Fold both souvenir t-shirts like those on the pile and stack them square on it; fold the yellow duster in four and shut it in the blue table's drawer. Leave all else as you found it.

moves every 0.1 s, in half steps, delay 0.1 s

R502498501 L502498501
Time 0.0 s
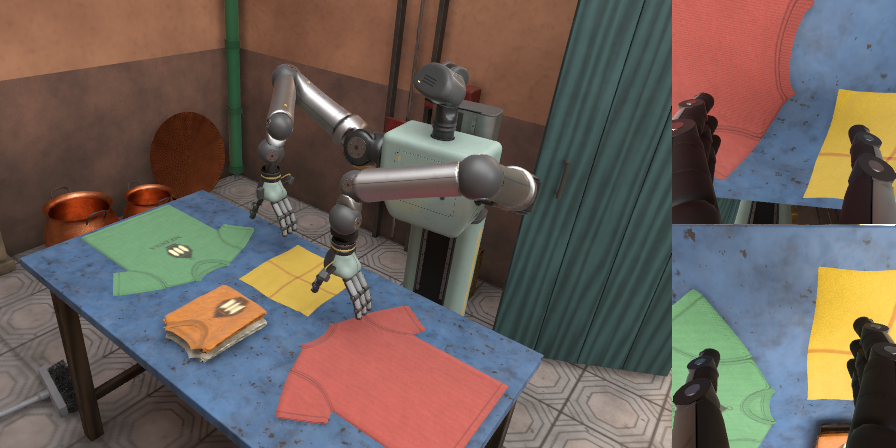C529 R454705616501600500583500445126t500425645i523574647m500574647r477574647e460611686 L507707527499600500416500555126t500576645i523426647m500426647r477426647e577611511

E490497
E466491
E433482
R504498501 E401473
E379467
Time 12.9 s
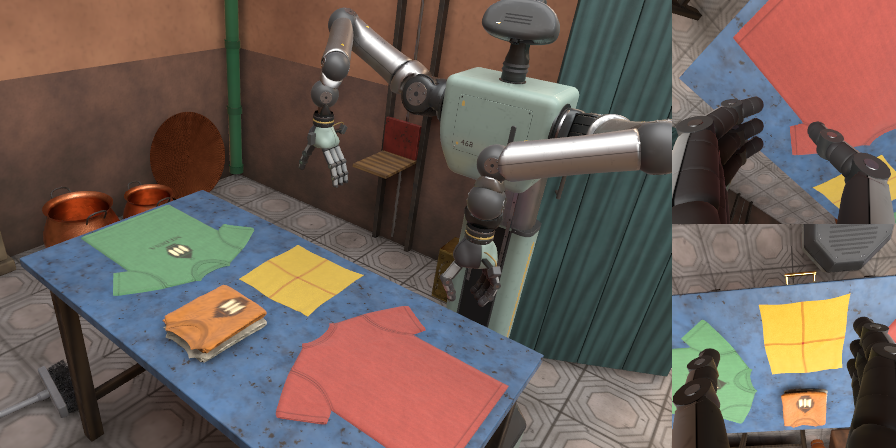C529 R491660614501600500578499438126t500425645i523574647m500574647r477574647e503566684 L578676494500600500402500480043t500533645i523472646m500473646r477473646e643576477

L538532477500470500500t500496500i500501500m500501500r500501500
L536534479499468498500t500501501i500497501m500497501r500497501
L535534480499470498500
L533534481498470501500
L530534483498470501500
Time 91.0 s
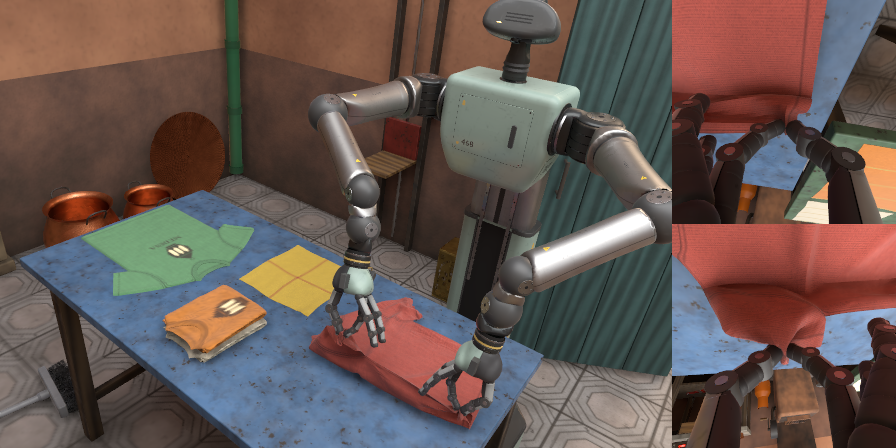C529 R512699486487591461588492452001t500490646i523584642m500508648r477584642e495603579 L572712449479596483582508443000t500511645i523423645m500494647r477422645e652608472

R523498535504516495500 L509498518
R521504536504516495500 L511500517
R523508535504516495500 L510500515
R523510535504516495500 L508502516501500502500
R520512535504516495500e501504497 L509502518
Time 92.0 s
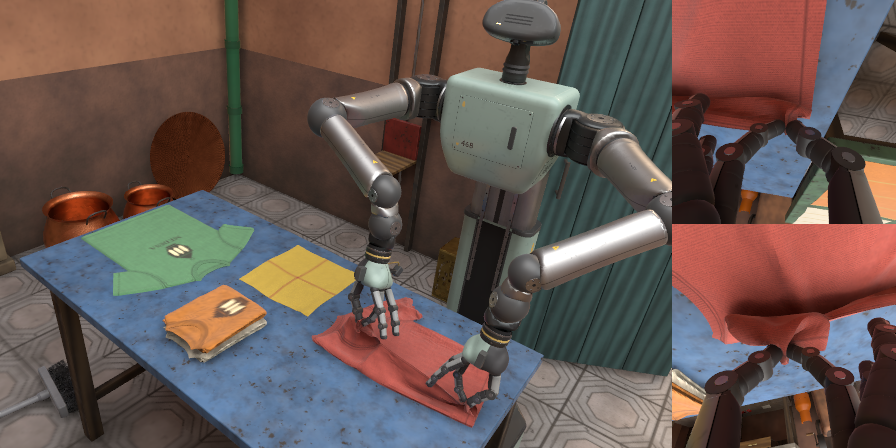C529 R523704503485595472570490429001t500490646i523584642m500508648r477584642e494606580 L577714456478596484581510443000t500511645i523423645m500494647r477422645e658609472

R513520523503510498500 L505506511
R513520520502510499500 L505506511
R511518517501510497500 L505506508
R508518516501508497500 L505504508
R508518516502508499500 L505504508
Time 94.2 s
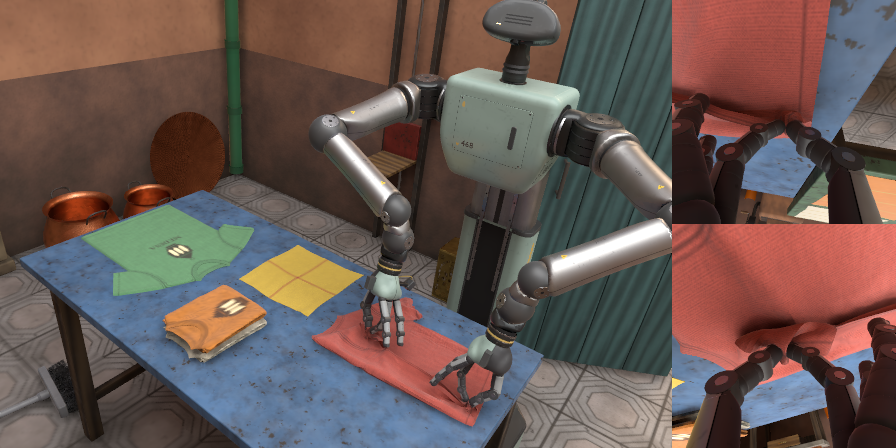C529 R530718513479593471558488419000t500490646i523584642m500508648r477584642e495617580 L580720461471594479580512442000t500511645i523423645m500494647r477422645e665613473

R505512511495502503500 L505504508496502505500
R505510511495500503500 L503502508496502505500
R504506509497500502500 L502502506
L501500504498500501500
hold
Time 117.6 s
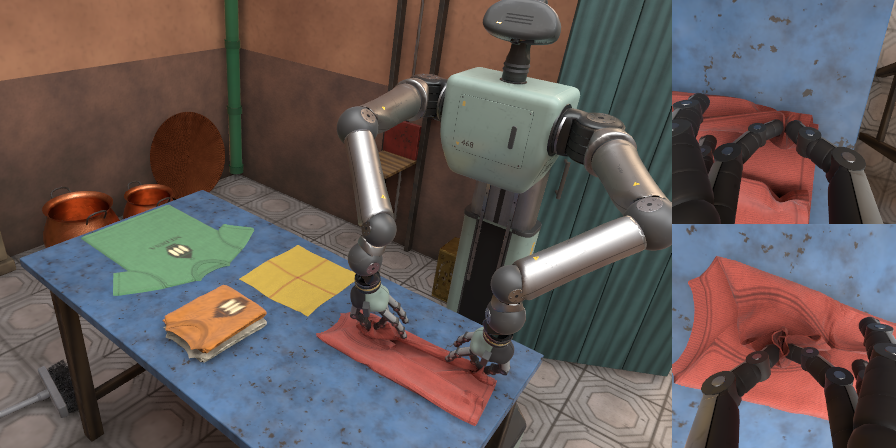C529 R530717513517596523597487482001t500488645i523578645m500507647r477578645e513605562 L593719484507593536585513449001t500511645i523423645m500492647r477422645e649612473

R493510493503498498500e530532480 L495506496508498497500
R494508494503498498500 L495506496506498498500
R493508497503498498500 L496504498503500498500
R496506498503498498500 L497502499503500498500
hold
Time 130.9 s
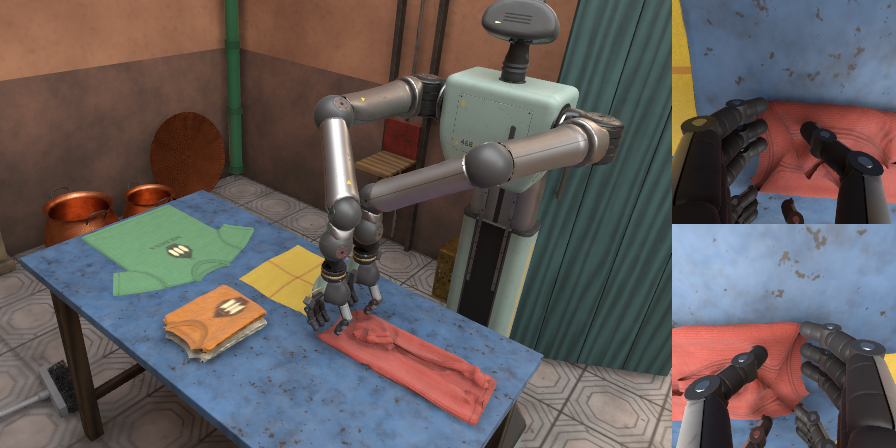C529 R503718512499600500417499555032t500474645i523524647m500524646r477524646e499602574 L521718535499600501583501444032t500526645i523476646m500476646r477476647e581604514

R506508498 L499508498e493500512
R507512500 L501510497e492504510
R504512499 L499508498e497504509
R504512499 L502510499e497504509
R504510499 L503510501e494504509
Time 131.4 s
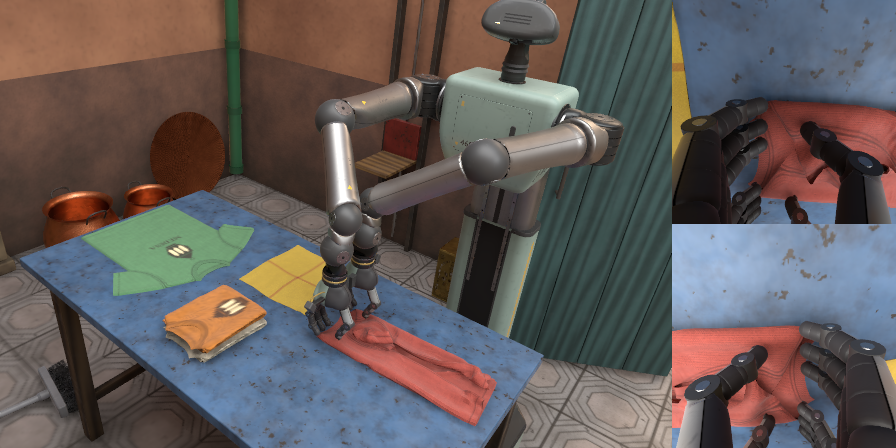C529 R504721511499600500417499555032t500474645i523524647m500524646r477524646e500605573 L520721534499600500583501444032t500526645i523476646m500476646r477476647e579604516

R503510501 L504508499e497504507
R503510501 L503508501e499508506
R503508501 L503508501e498512504
R503504501 L503506501e499510503
R503504501 Le501508502
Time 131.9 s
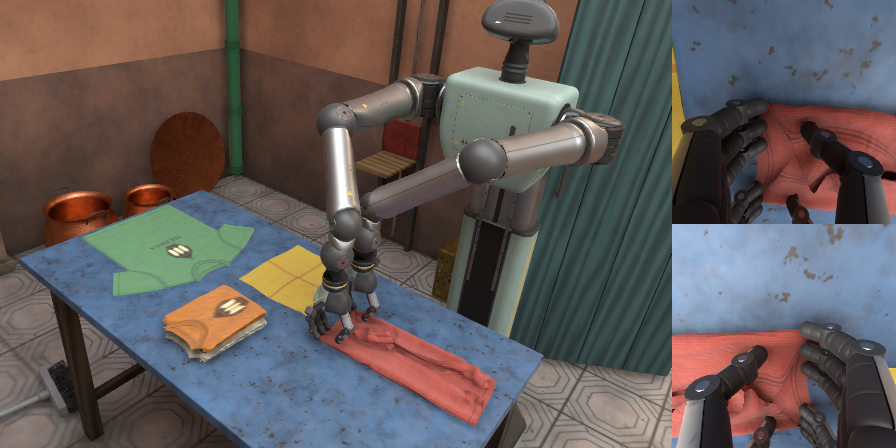C529 R504724511499600500417499555032t500474645i523524647m500524646r477524646e501607572 L520723534499600500583501444032t500526645i523476646m500476646r477476647e579605518

hold
R501500502
L503504501
hold
Rt500499501 Lt500501501
hold
Lr500499500
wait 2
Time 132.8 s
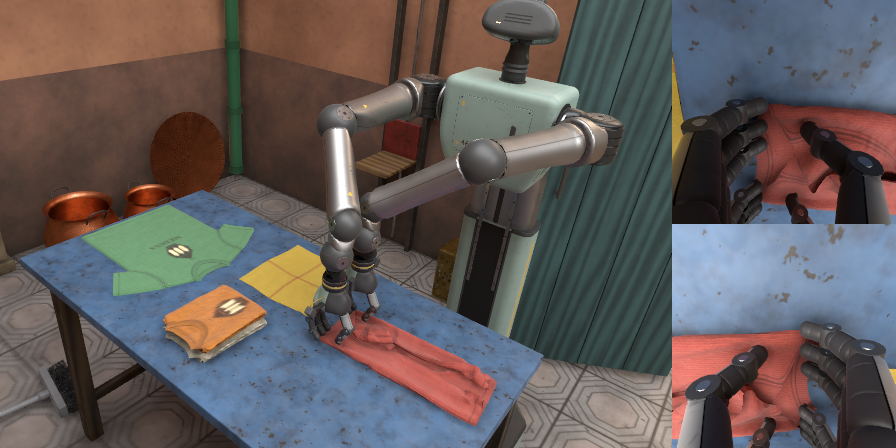C529 R504725511499600500417499555032t500475645i523524647m500524646r477524646e501607572 L520723534499600500583501444032t500525645i523476646m500476646r477476647e578605518

Lt500501501
hold
R503502501t500499500
R503504501499500498500
R501504502
R501504502
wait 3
Ri500499500r500499500 Lt500500501i500501500m500501500r500501500
Rt500504500i500496500m500496500r500496500 Lt500496500i500504500m500504500r500504500
Ri500495500 Lt500495500m500505500r500505500
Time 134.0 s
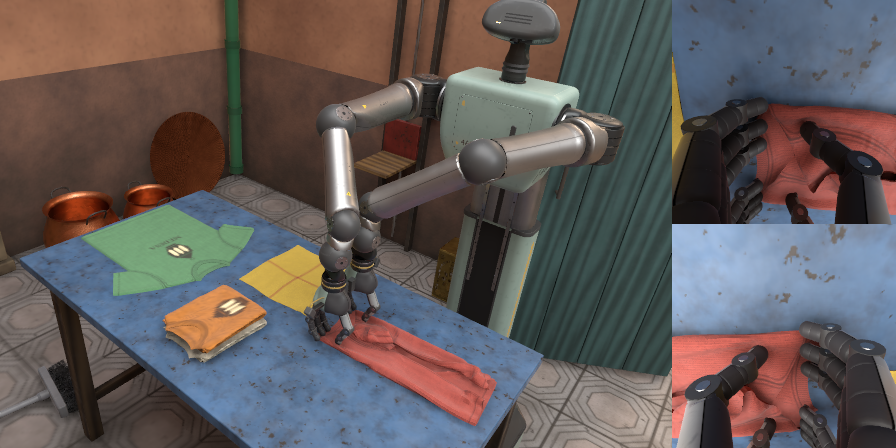C529 R504725511500600499417501555031t500475645i523523647m500523646r477524646e500607573 L520723534499600500583501444031t500525645i523476646m500476646r477476647e578605518

Rt500504500i500495500m500496500r500496500 Lt500495500i500504500r500505500
Rt500504500i500495500m500496500r500496500 Lt500495500i500505500m500505500r500505500
Rt500504500i500495500m500496500r500496500 Lt500495500m500505500r500505500
Rt500504500i500495500m500496500r500496500 Lt500495500i500505500r500505500
Rt500504500i500495500m500496500r500495500 Lt500501500i500505500m500505500r500505500
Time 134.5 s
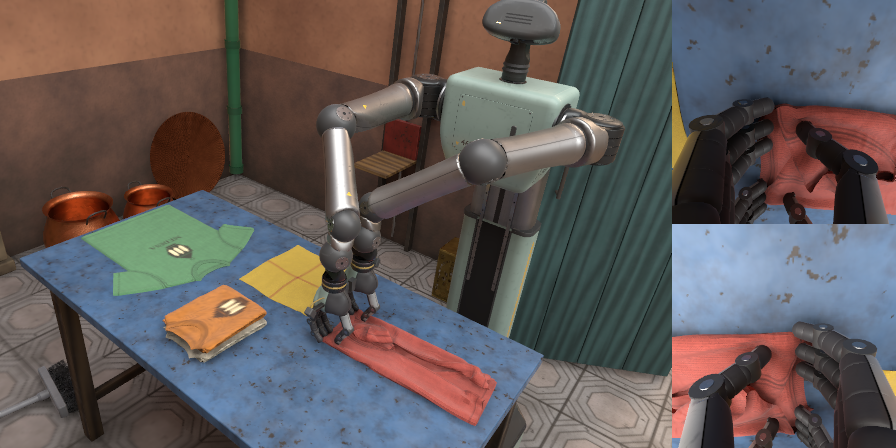C529 R505725511500600499417501555022t500479645i523516647m500518646r477518646e500608573 L520723534499600500583501444020t500521645i523482646m500483646r477483647e578605518

Rt500504500i500495500m500496500 Li500505500m500505500r500505500
Rt500504500i500495500m500495500r500495500 L502504503503500501500i500505500m500505500r500505500
Rt500504500i500495500m500495500r500495500 Li500505500m500505500r500505500
Rt500499500i500495500m500495500r500495500 Li500505500m500505500r500505500
Rt500499500i500495500m500495500r500495500 L504504502501500502500i500505500m500505500r500506500
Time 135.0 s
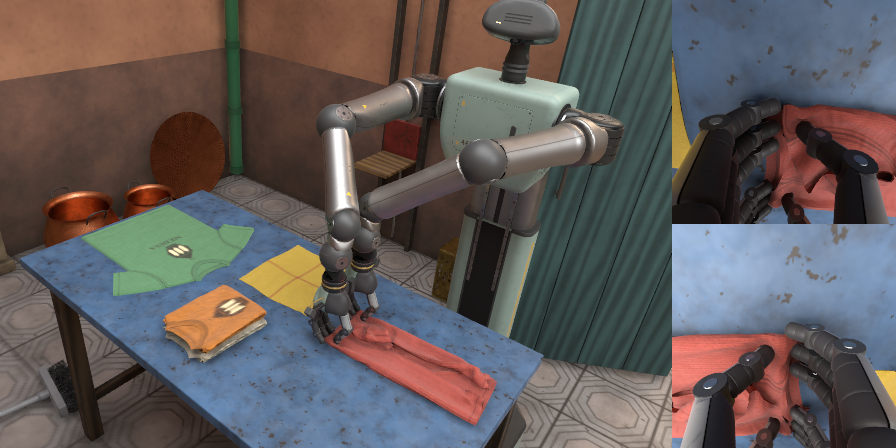C529 R505725511500600499417501555014t500482645i523510647m500513647r477511647e500607573 L520723534499600500583501444014t500521644i523488647m500489647r477489647e579605518

Ri500494500m500494500r500495500 Li500506500m500505500r500506500
Ri500494500m500494500r500495500 Li500506500m500505500r500506500
Ri500495500m500494500r500495500 L503504501i500506500m500505500r500506500
Rm500493499r500495500 Li500504499r500502499
Rm500495499r500495500 Lt500496499i500503498m500502499r500503498
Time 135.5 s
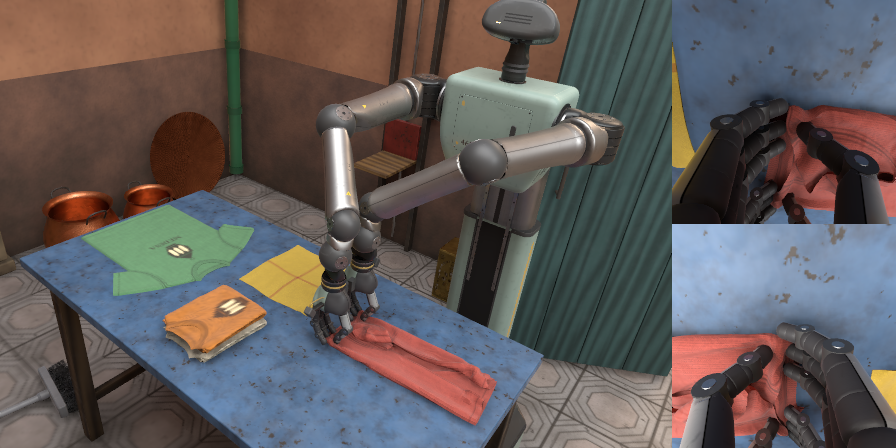C529 R504725511500600499417501556011t500480645i523502647m500508648r477505647e500607573 L520723534499600501583502445008t500522645i523495648m500496647r477497647e579605517

Rt500505499i500497499m500496498r500498499 Lt500491498i500505498m500503498r500504498
Rt500509497i500495498m500495497r500497498 Lt500488496i500505497m500504497r500505497
Rt500512496i500494497m500493497r500496497 Lm500504498r500504498
Li500504498
Lt500493498
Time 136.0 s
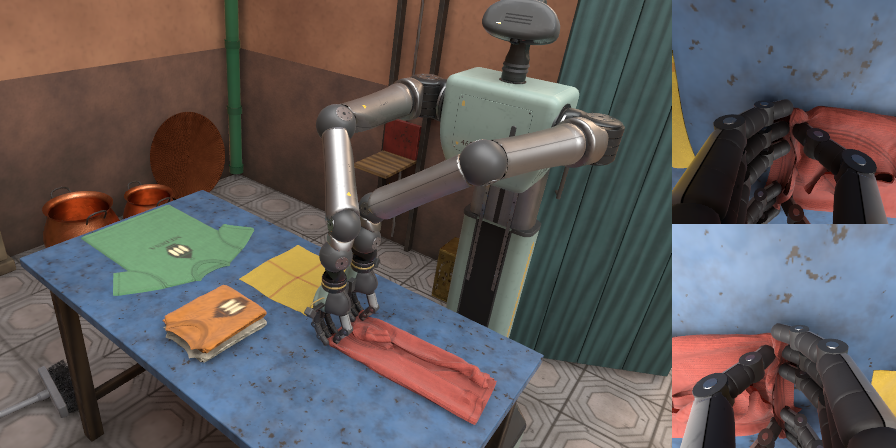C529 R505725511500600499417501555004t500483644i523497645m500505646r477500645e500608573 L520723534499600501583501445002t500517643i523499645m500498646r477501645e579605517

hold
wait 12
R501494502 L504496502
R503486501 L506486501500500500500
R504478499500500500500 L508480497t500493498r500502500e506496487
R508474497 L508476497498500501500m500505498e506498484
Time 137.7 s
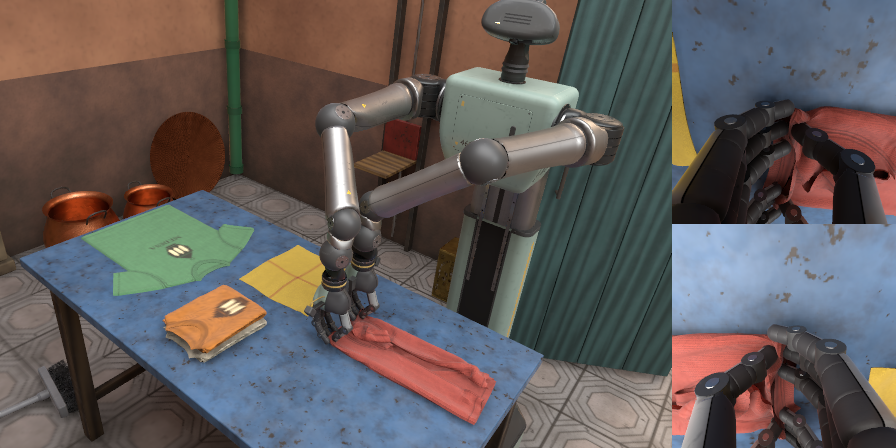C529 R504724511500600499417500556003t500485643i523494644m500506647r477499645e500607573 L520722534499600501583501445001t500516643i523500645m500497646r477502644e579604517

R509472496m500493497 L511474498
R509472496 L511472498497500499500i500503499m500506498r500502499
R509472496 L511474495t500493498
R510472493497500499500 L511474495
R513472491 L516472492498500501500i500503499e515490478
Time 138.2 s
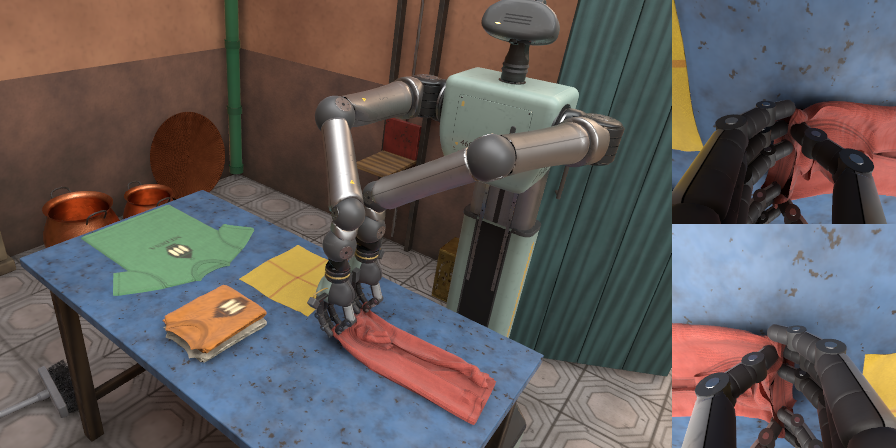C529 R506716509500600499417501555003t500485643i523494644m500506647r477499645e499602573 L522715533499600499583500444001t500516644i523501645m500497647r477504644e581600513

R516472492 L518470491t500493497m500507497r500502500e517492475
R518470491497500499500 L519472490498500501500i500503499e516490477
R521468488 L521472488497500502500
R523470487 L524472486
R523472485497500499500 L526470485498500501500t500493497
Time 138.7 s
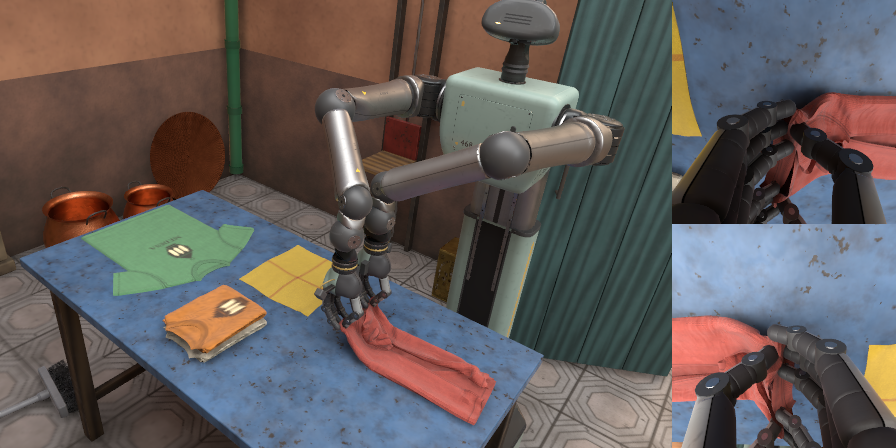C529 R511709506501600496417502555003t500485643i523494644m500506647r477499645e499598574 L527708530497600497583501444001t500515644i523502645m500497647r477505645e586596507

R525474484 L528474484497500502500
R528474484497500499500 L527476482
R530476483 L528478484498500504500
R530478483497500499500 L530478483498500504500
R531478482496500501500 L533478481497500502500
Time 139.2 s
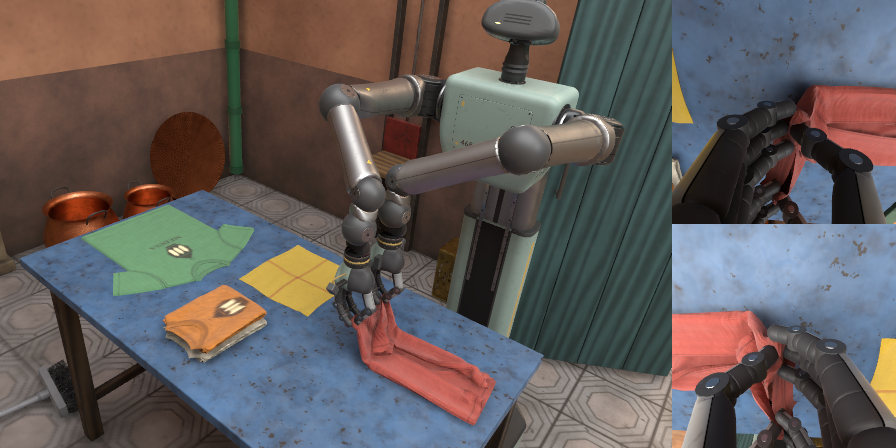C529 R517702501501600494417504555003t500485643i523494644m500506647r477499645e502594572 L534701525494600494583501444001t500515644i523502645m500497647r477505645e592590500

R532478479 L535480480497500502500
R532480479497500499500 L535482480497500502500e527480480
R533484478496500498500 L535484480497500502500e527478482
R535488480494500499500 L533488478495500503500
R535490480 L535492480
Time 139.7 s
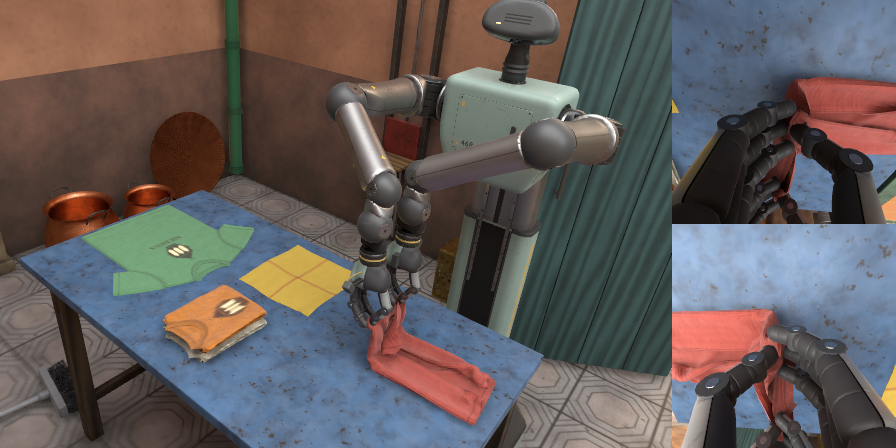C529 R526698495502600491417507555003t500485643i523494644m500506647r477499645e505592568 L543696519492599491583502444001t500515644i523502645m500497647r477505645e600584494

R535490477497498499500 L536494479497500502500
R535492477496498501500 L538494477496500505500
R535494477494500499500 L538494477
R535496477 L536494479497500502500
R533496478497500499500 L535496480497500502500
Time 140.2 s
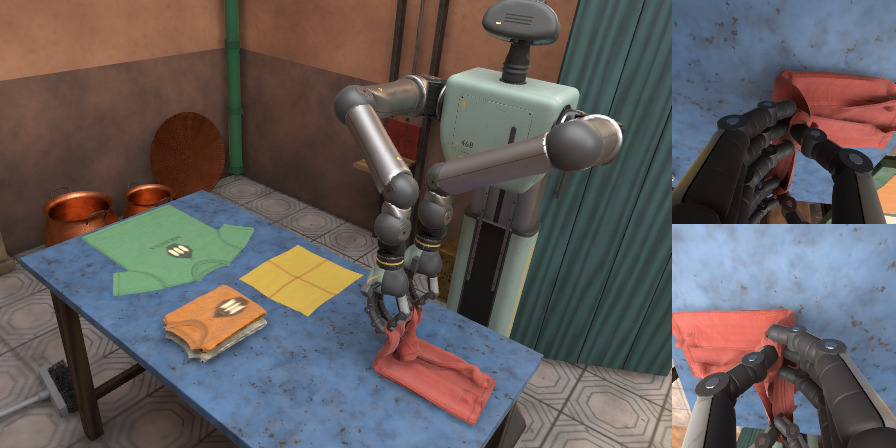C529 R535696488503599487417509555003t500485643i523494644m500506647r477499645e511593564 L552695512489599488583503444001t500515644i523502645m500497647r477505645e610582488

R532496479496500501500 L535498480497500502500
R533498481494500499500 L535500480495500503500e529494486
R532502479494500499500 L533504481495500503500e527496487
R530508480 L531508482497500502500e529502486
R530512483497500499500 L531512482497500502500e528510484
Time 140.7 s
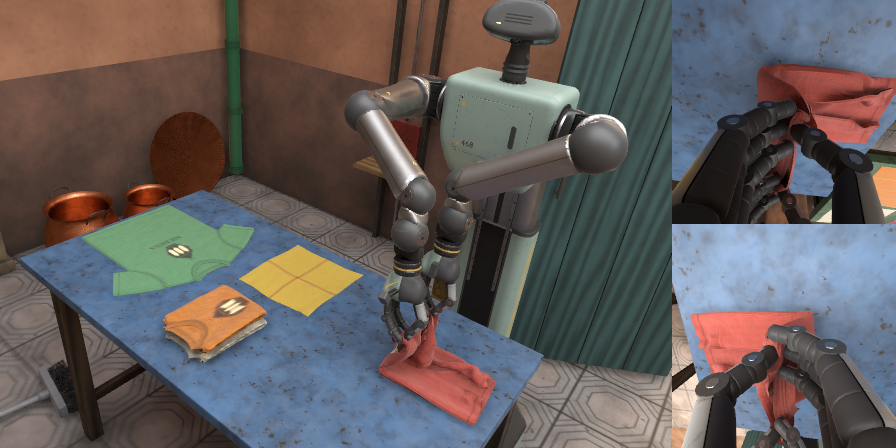C529 R544696482503599483417512554003t500485643i523494644m500506647r477499645e517594560 L561695506486598485583503444001t500515644i523502645m500497647r477505645e618580483

R530514483496500501500 L530514483497500502500e526510485
R527516482494500499500 L528516484497500502500
R525516484 L527516487497500502500e531524482
R522516486497498499500 L523514487496500505500e535538480
R520516487496498501500 L523516487
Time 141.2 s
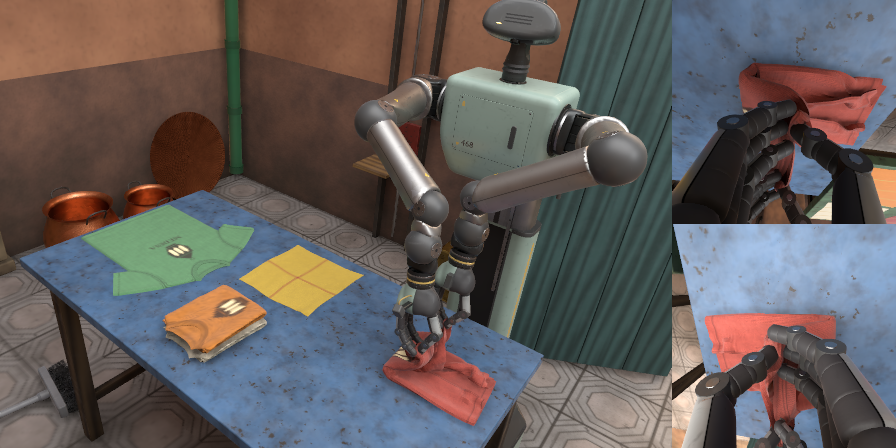C529 R552700477504598481417514553003t500485643i523494644m500506647r477499645e523598556 L569700501483597482583504444001t500515644i523502645m500497647r477505645e626584479

R520516487496500501500 L521518488497502502500
R519516490496500498500 L519518490497500502500
R516516492496500498500 L517516493497500502500e522528490
R513516491 L516516495497500502500e528534489
R513516491496500501500 L514516493497500502500e525532491
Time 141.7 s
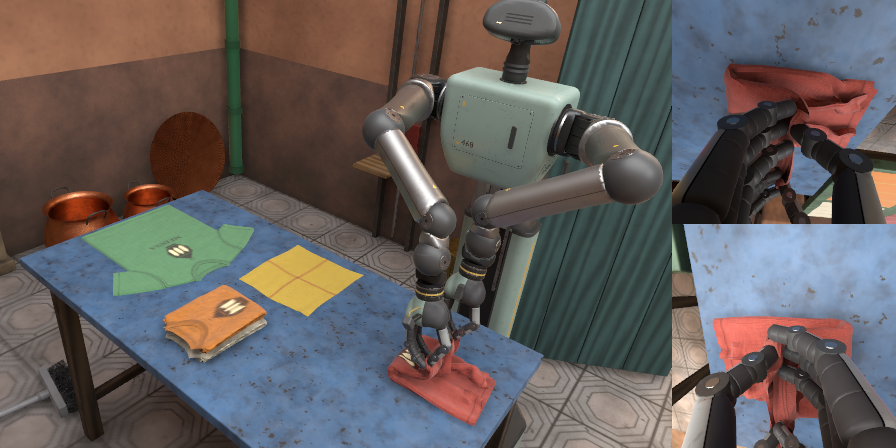C529 R557706473505597478416516553003t500485643i523494644m500506647r477499645e528603553 L574705497481596479582504443001t500515644i523502645m500497647r477505645e634590476

R513516494 L514516493e522526493
R511516495 L511514495498500501500e522530493
R508514495497500499500 L509514496497500502500e523530495
R506512498 L509512496e518524495
R503506501 L504506499
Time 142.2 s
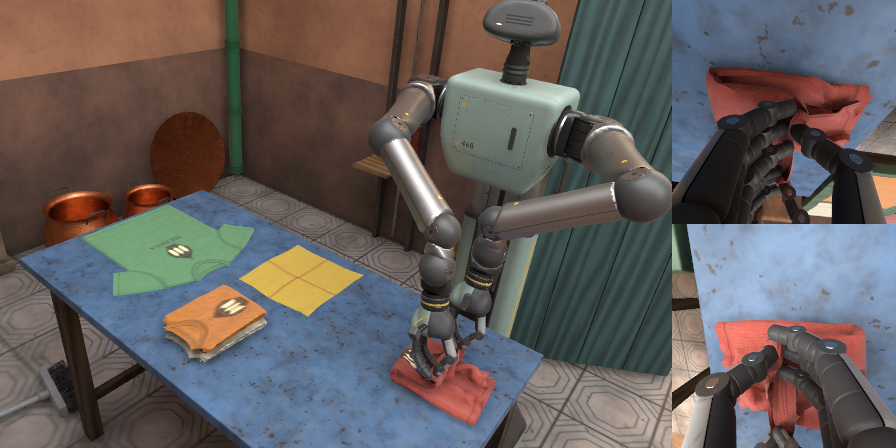C529 R560710470505597476416517552003t500485643i523494644m500506647r477499645e531607552 L577710495479595477582505443001t500515644i523502645m500497647r477505645e640598473

hold
hold
hold
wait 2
L498498504
R498500504
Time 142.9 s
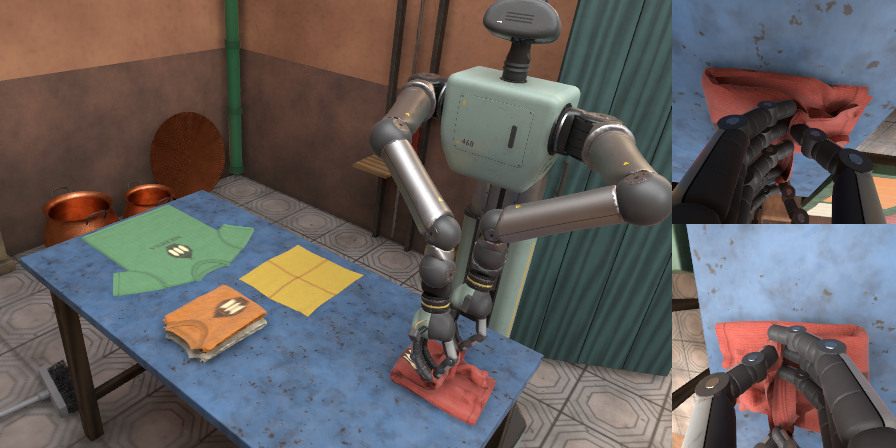C529 R560711470505597476416517552003t500485643i523494644m500506647r477499645e532607552 L578710494479595477582505443001t500515644i523502645m500497647r477505645e641600473

L499498506
hold
hold
hold
R504500502 L503500501
R507502500 L506502498
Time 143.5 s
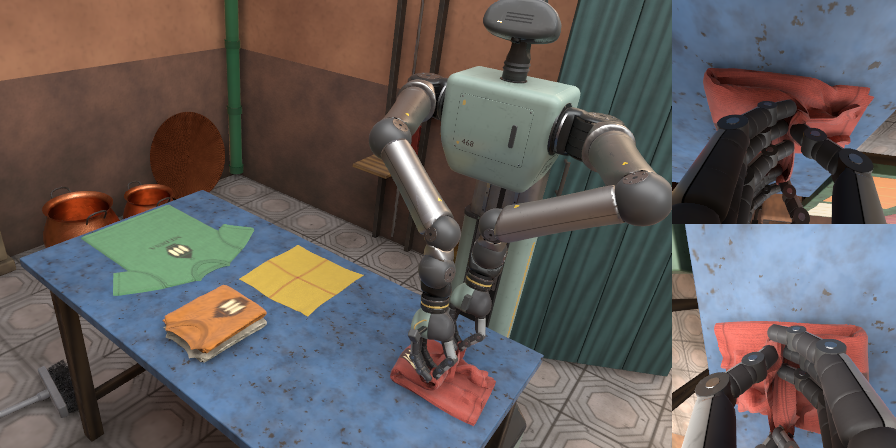C529 R560711470505597476416517552003t500485643i523494644m500506647r477498644e532607552 L577710495479595477582505443001t500515644i523502645m500497647r477505645e641600473

R509506496499500498500 L511506498501500497500
R511508495 L512508497502500496500
R511508495 L514508496501500494500
R514506496497498499500 L514508496501498494500
R513508494 L514508496502498496500
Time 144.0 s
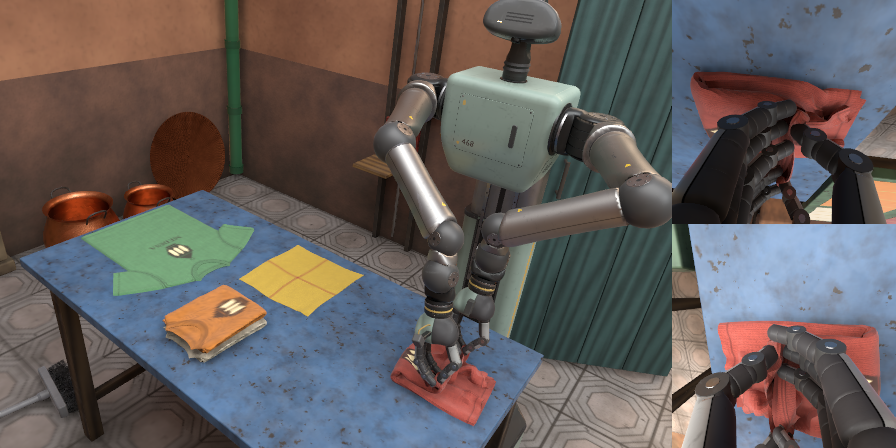C529 R563713468506597475417518552003t500485643i523494644m500506647r477498644e535609551 L580712493481596478582503444001t500515644i523502645m500497647r477505645e643601473

R513510494499500498500 L516508495502500496500
R514508496499500498500 L516506495501500494500
R512506497 L511506495
R508506497499500498500 L508506497501500497500
R508504497 L509504499501500497500
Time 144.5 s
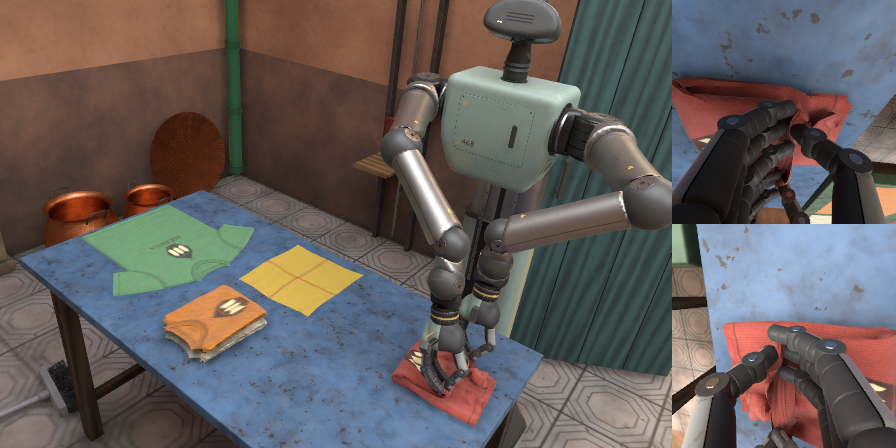C529 R567716466507596474416520551003t500485643i523494644m500506647r477498644e539612550 L584715491485597479583501444001t500515644i523502645m500497647r477505645e645602473

hold
hold
R499498503 L501498502
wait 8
Rt500506498i500502500m500494497r500499500 Lt500494498i500501500m500506498r500499500
R499500503t500500499i500512502m500503499r500509502 L501500502t500500499i500491501m500497499r500489502
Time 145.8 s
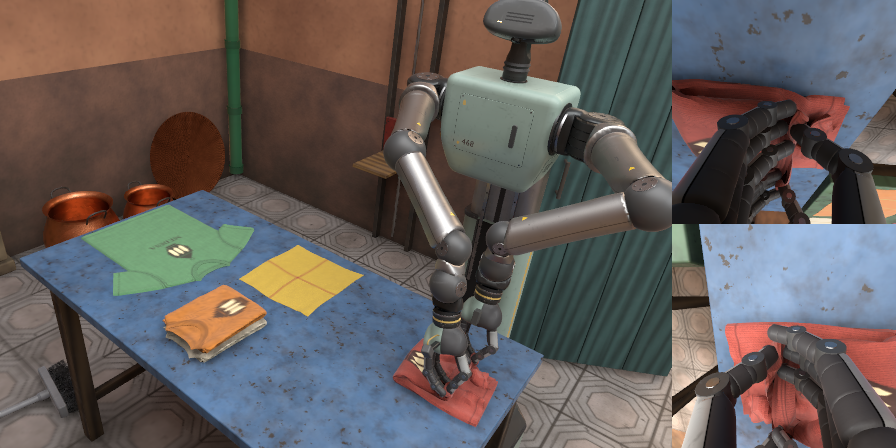C529 R568717465508596474416520551003t500486643i523494644m500506647r477498644e541613549 L585716490486597480583500444001t500515644i523502645m500497647r477505645e646602473

R501500502t500491501i500522503m500514500r500520502 Lt500508501i500482501m500486500r500479502
R504498502t500487502i500524502m500519500r500523502 L504500502t500512502i500479501m500480500r500475502
R506498501t500487502m500518500r500516501 L506500501t500512501m500481500
R506498501t500492501i500514500m500510500r500512500 L504500499i500487500r500486500e512512500
R507498500497500499500m500504500 L505498497t500504500i500492500e515514497
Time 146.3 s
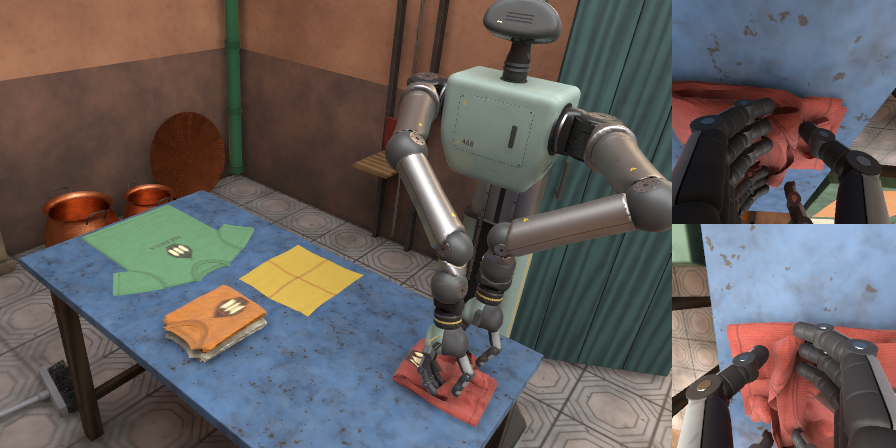C529 R569717465508596474416520551033t500474645i523519646m500524647r477520647e542614549 L586716490486597480583500444030t500525645i523481647m500478647r477481647e646602472

R508498497495500496500t500499500e499502498 L508498497499498498500r500495500e513514498
R509496496497498495500e508500502 L509496496496498498500
R513496494495498496500 L514498493
R518502495495498496500 L519502492497500499500
R519496490 L521498488497500499500
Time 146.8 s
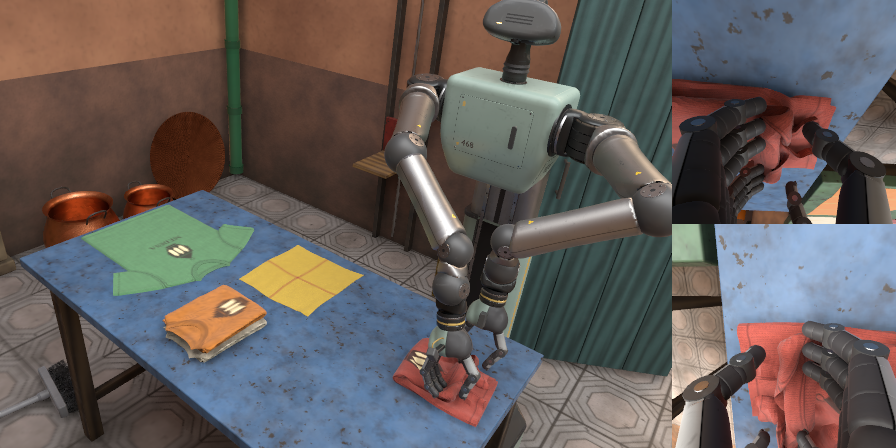C529 R572717463511595471417524550037t500472645i523526646m500526647r477526646e542615549 L589716488488597478584498445036t500528645i523474647m500474646r477474646e650604472

R522496490496500498500 L521498488496500498500
R522496490495500496500 L521498488
R519496490495500496500 L521498488
R519496490495498496500 L519498490497498499500
R519496492495498496500 L518498491496498498500
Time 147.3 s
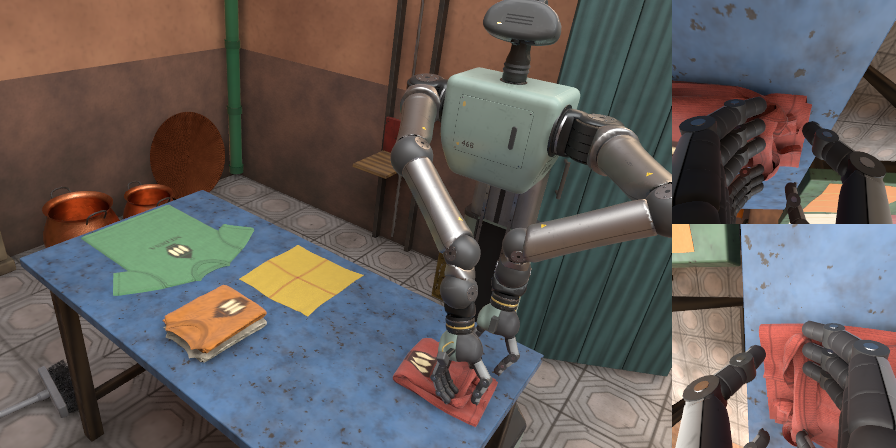C529 R578717459514594468417529548037t500472645i523526646m500526647r477526646e545616549 L595716484489596476584496445036t500528645i523474647m500474646r477474647e656604472

R514496493495498496500e511520502 L518498491e517508501
R511496495495500496500e507522503 L514498493496500498500e521516498
R507496500498500497500 L511498495e516512502
R506490501 L508494497e513504501
R504486499497500499500 L506488498
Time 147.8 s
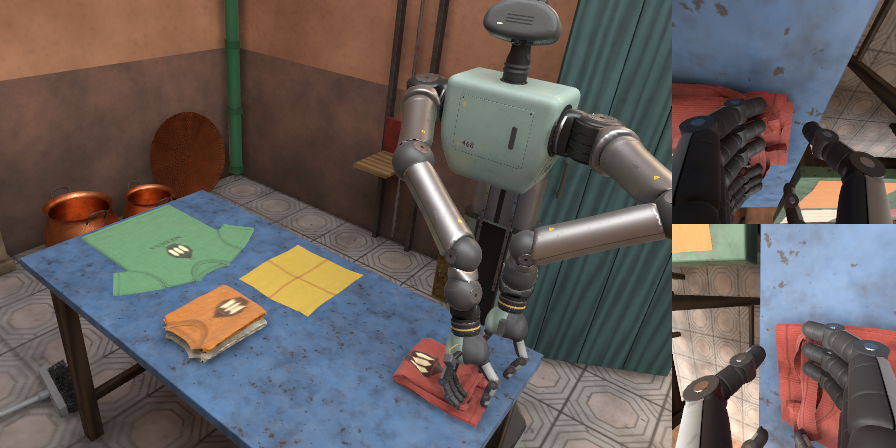C529 R581716457517592465418533546037t500472645i523526646m500526647r477526646e546619549 L599716481490596473584494446036t500528645i523474647m500474646r477474647e661606472

R504480502 L506480498
R502474503 L504474499
R502470503 L503470501
R501472504 L503472501
R499480503 L501482502
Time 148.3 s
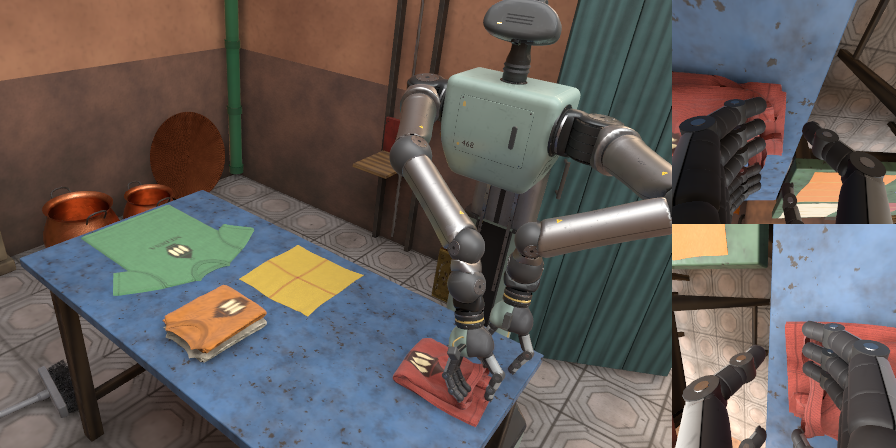C529 R582710456517592464418533546037t500472645i523526646m500526647r477526646e545616549 L600710480490596473584494446036t500528645i523474647m500474646r477474647e664603472

hold
L499498503
hold
hold
R492496510503500501500t500498500i500501500m500502500r500502500 L491496508t500502500i500498500m500498500r500498500
R485492514504500502500t500497500i500503500m500503500r500503500 L484492513502500499500t500503500i500497500m500497500r500497500
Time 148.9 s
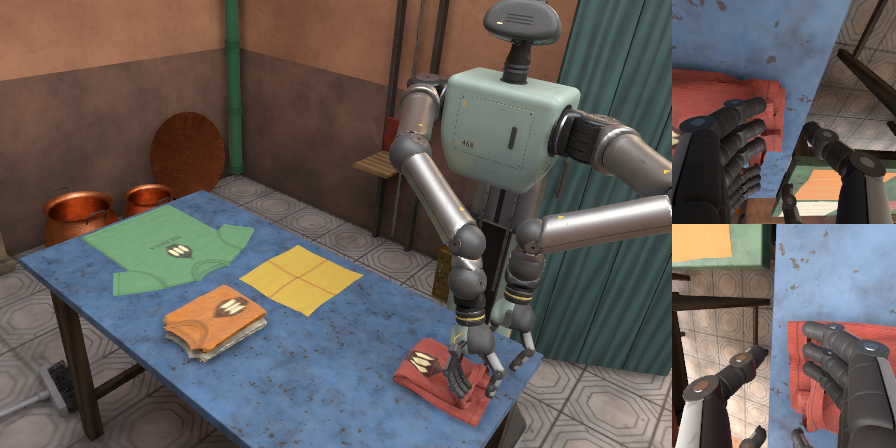C529 R582709456517592464418533546037t500472645i523526646m500526647r477526646e544614549 L600709480490596473584494446036t500528645i523474647m500474646r477474647e665602473

R479490516507500503500 L478492517i500497500r500497500
R477490520507500503500 L474492519502500499500
R475492521507502503500 L473492520502500499500
R472492523508502504500 L469492523503500498500
R469492525509502503500 L467494526503500498500
